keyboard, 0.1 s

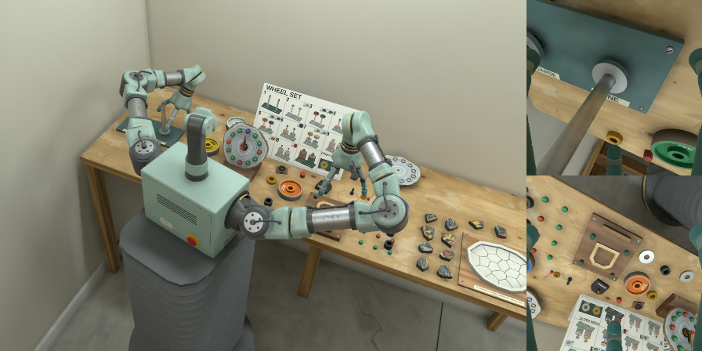R 355 1096 1106, 0 100 0, -92 0 40, 142, tips 0 -82 147, 71 41 147, -71 41 147. L -269 1330 1648, -40 91 -14, 85 42 30, 142, tips 0 81 147, 70 -40 147, -70 -40 147. Base. Camera 1409, 7 70 71, 100 -10 0

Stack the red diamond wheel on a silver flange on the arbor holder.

L> d2 r1 w4 q2 l1 x4
